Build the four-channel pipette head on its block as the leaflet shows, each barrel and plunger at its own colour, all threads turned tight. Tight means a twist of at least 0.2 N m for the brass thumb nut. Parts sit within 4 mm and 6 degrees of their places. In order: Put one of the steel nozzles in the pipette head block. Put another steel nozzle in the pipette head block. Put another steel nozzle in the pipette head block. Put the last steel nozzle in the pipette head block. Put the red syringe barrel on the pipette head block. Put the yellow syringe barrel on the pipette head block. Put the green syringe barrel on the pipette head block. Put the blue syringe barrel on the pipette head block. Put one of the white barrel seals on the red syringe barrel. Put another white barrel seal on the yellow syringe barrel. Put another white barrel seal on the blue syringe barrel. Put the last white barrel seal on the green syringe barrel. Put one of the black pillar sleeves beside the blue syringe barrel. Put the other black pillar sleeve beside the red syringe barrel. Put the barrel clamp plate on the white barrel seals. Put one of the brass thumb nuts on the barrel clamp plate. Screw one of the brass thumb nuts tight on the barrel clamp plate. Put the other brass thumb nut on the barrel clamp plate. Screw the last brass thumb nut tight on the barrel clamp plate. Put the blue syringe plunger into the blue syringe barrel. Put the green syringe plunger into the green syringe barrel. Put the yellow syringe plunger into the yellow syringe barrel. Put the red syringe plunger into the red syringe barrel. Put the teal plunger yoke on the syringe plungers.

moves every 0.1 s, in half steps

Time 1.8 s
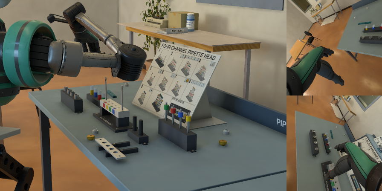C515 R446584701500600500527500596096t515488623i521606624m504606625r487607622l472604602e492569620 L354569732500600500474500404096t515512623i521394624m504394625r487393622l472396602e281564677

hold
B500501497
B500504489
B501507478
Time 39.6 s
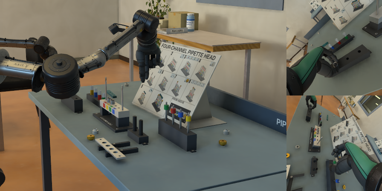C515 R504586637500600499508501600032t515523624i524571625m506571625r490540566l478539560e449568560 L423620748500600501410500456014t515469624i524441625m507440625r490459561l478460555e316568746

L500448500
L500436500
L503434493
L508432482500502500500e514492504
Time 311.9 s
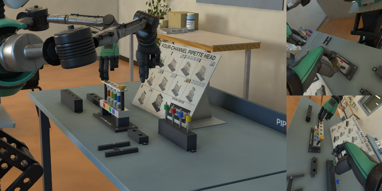C515 R504585638499600500507501600037t515520625i524573626m506572625r490540566l479539559e462545542 L466598704500600500502500600015t520468624i524440624m506438625r490457556l478458551e392546752

Lt495482494i498508498m500509497
L503498499501500498500t499498500i500501500m500501500
Lt500501500i500499500m500499500
L502498501500498500500t499501500i500499500m500498500
L502500501500488500500t498501499i500498499m500497499
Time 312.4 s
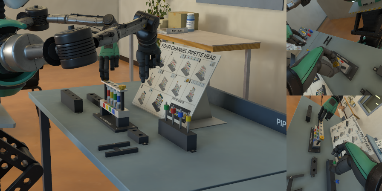C515 R504586638499600500508500600037t515520625i524573626m506572625r490540566l479539559e462545542 L467597704501600500501500600019t522471624i524438625m506436625r490457556l478458551e391546752

L502500501500466500500t498501500i500498500m500497500
L500500500502442501500t496506500i500492500m500494500r500501502l500501501e455486518
L497500501500420500500t494507500i499491500r500500504l501502505
L496498498500416500500t495505500i499494500m500496500r500501503l500501504
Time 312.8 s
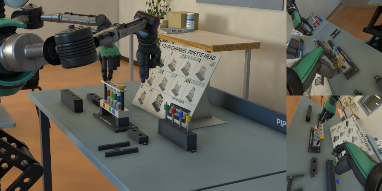C515 R504585638499600500507500600037t515520625i524573626m506572625r490540566l479539559e462545542 L467597704500600501464499593031t518476624i524430625m506430625r490458558l478460553e383544755

Re498500499 L496500498498426499500r500502506l500501503e450474511
L498498499498448499500t499500500l500500502
L500500500498474499500i500501500r500500503
L502498501500492500500r500500502l501500502
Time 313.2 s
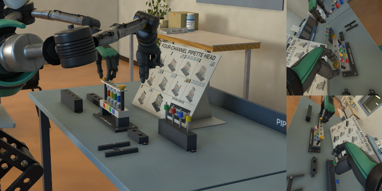C515 R504586638499600500507500600037t515520625i524573626m506572625r490540566l479539559e462545542 L467597704501600500431501572035t515478624i523428625m506429625r490459564l478460556e376540757

L500500500r500500502
Ll500500502
L498500499t500496500i500503500m500504500l500500502
Lt500490500i500509500m500510500
